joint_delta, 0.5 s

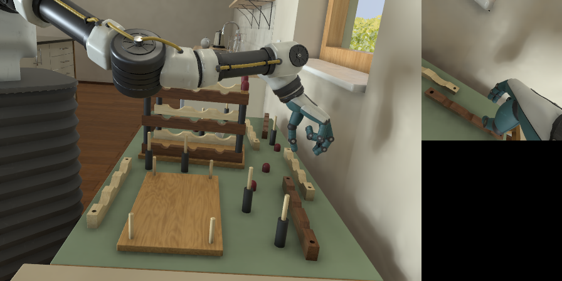R joints 23 62 63 -140 64 -153, 474 -641 192, 0 0 -100, 66 -75 0, 38, tips 15 20 124, 24 73 125, 6 73 125, -10 40 66, -21 39 60. Torso joints 366. Base. Camera -254 -1008 455, 69 65 -32, 70 -71 7

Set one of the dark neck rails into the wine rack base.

R495519518518503513501t500500500i500499500m500500500r500500499l500500500 T448 B500500500
